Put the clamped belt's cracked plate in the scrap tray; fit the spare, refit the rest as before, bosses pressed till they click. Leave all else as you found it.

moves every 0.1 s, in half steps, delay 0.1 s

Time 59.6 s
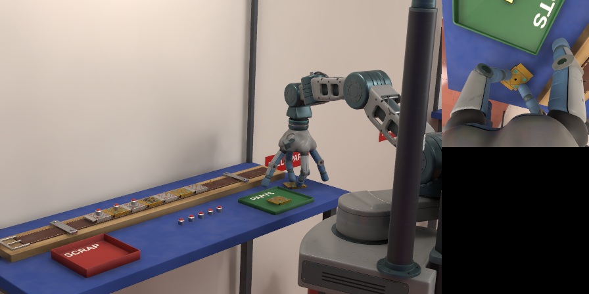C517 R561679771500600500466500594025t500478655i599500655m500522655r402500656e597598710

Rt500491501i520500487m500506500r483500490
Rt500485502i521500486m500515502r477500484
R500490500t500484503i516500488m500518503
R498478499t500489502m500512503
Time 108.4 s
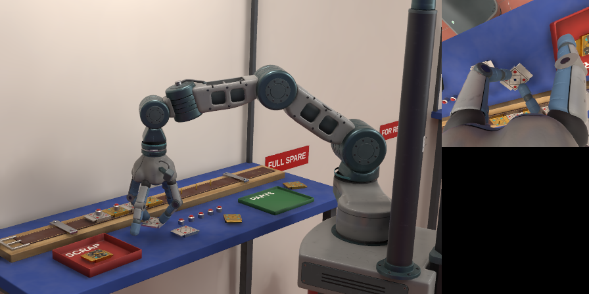C517 R464669669500600500406500535025t500477654i605500652m500521655r393500650e534591678

R506476596500522500500i494500503
R506490602500522500500i495500502r503500502
R506496604500524500500i496500502r504500503
R506500604502524499500
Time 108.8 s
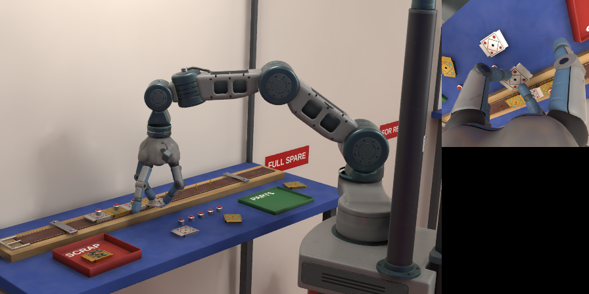C517 R466665689500600500414500550025t500477654i599500655m500521655r398500653e537590686

R506500602502524499500r504500502
R505500598500522500500
R505500594500520500500e501518541
R505502576500516500500
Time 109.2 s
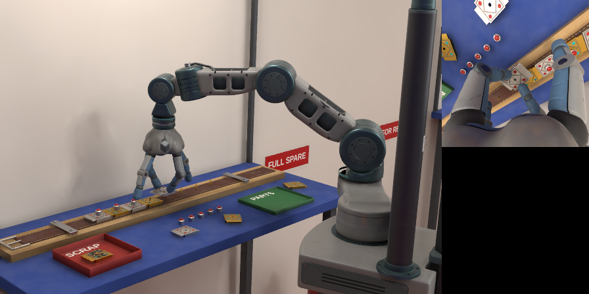C517 R467665711500600500423500564025t500477654i597500656m500521655r403500656e537591696

R504506553500512500500
R501508533502508499500
R500510521
R501510510501502502500
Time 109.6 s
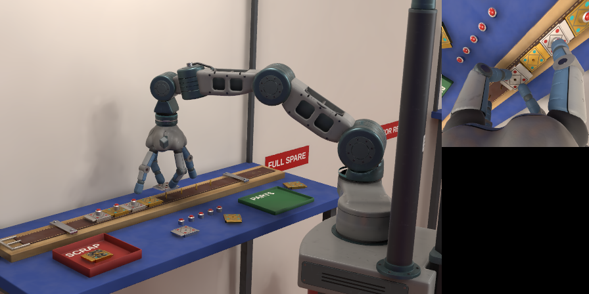C517 R468666721500600500429500570025t500477654i597500656m500521655r403500656e537594701

R501508502
R502504499
hold
hold
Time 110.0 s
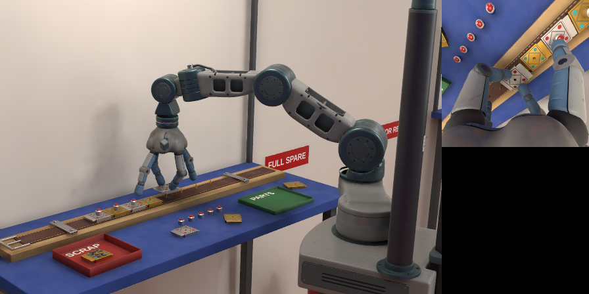C517 R468668722500600500429500571025t500477654i597500656m500521655r403500656e537595702

hold
Rt500517492i512500493r486500492
Ri515500492r485500492
Ri514500491r486500491
Ri513500491r487500490
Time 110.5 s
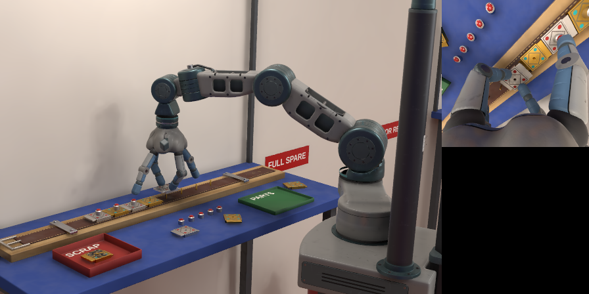C517 R468668722499600500429500571025t500477655i609500650m500521655r391500650e537595702

Ri510500492r489500491
Ri511500491r487500490
Ri509500492
hold
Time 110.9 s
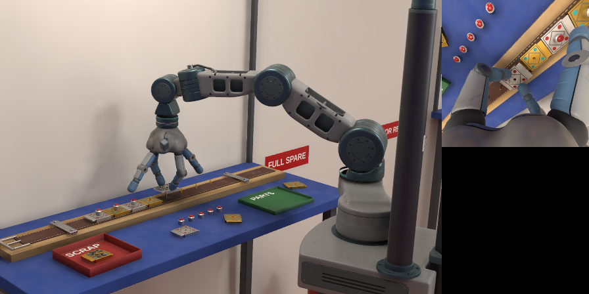C517 R468668722499600500429500571025t500477655i621500640m500521655r377500638e537595702

hold
R498504501
R496508501
hold
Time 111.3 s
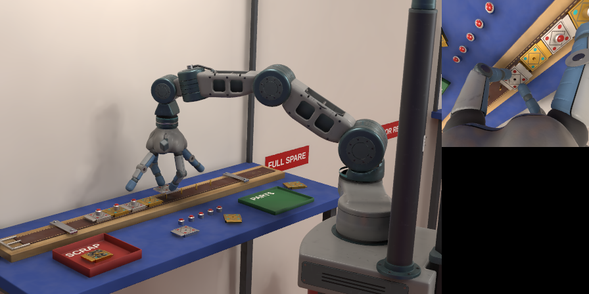C517 R467668722500600500429500571025t500477655i625500636m500521655r374500636e537595702

R498502501
R500504500
R500508500
R500512500
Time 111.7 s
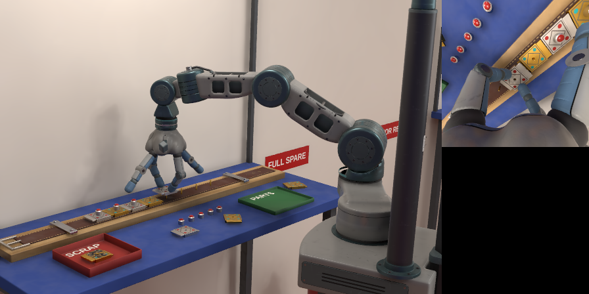C517 R467669722499600500429500571025t500477655i625500636m500521655r374500636e536595702

R500514500
R502516499
R500514500
R500510500
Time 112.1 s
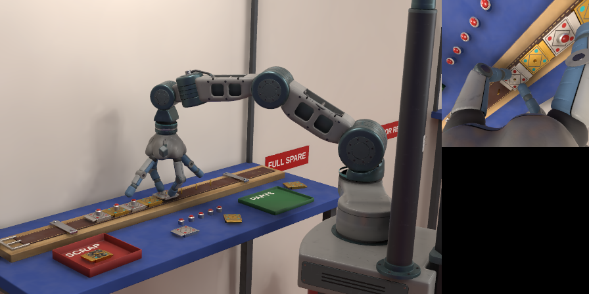C517 R467672722500600500429500571025t500477655i625500636m500521655r374500636e536596702

R500506500
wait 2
R500502500t500513494m500478487r498500498
Rt500505498m500492496r499500499
Rt500499500m500501500r500500501
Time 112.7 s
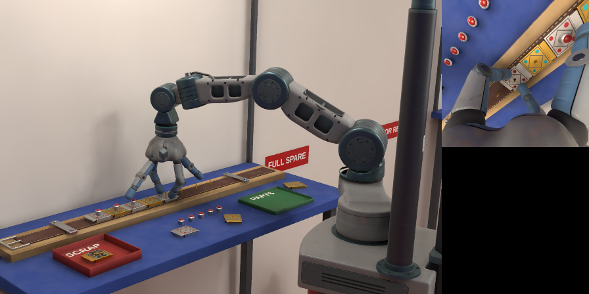C517 R467674722499600500429500571025t500477655i625500636m500521655r373500635e536597702

R500500500t500496500m500503500
R500486500t500494500m500506500
R503472497500498500500t500487502i499500501m500513502r501500501
R516470491500490500500m500512502r502500502
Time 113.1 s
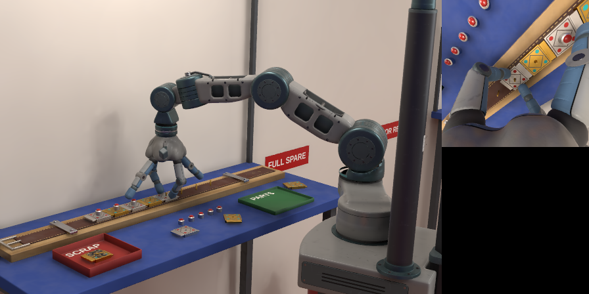C517 R467673722500600500429500571031t500473655i625500636m500523655r374500636e536596702

R534480482500480500500m500510502
R553488475500470500500i499500501
R568494467500464500500t500499501m500503501
R573498463499462498500e568472475
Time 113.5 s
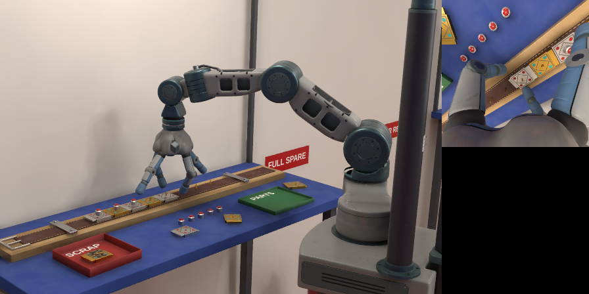C517 R474668719499600500420499560053t500463657i624500637m500536657r375500637e543591700

R573500463499462498500e565478473
R571500466499462498500
R571498466500462500500
R571502464500462500500
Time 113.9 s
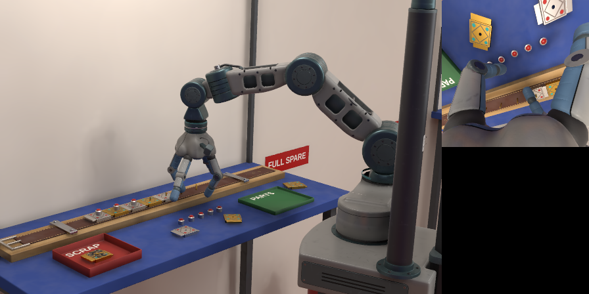C517 R489668711500600500407499536055t500463658i624500638m500537657r375500638e557585694

R571502464499464498500
R571508464499464498500
R568516467499464498500
R553526475499468498500
